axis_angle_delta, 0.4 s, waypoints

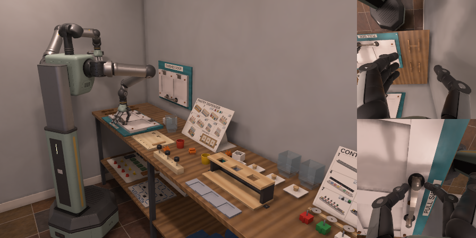R 317 -242 882, 0 1 -100, -95 32 0, 32, tips 0 -26 145, 23 102 129, 0 24 146, -23 102 129. L 578 191 1272, -1 0 -100, 63 77 -1, 76, tips 0 48 145, 23 -46 147, 0 -46 146, -23 -46 147. Base. Camera -1442 -1523 1619, 86 39 -32, 41 -91 0

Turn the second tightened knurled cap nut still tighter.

right position: -0.1 -0.3 0.0; rotation: -0.51 -0.45 -0.73 0.1; gripper: 1.9; thumb: 0.0 0.8 0.0; index: 0.0 0.0 0.0; middle: 0.0 -0.6 0.0; ring: 0.0 0.0 0.0
left position: 0.0 0.0 0.0; gripper: 7.6; thumb: 0.0 0.0 0.0; index: 0.0 0.0 0.0; middle: 0.0 0.0 0.0; ring: 0.0 0.0 0.0
base: 0.0 0.0 0.0
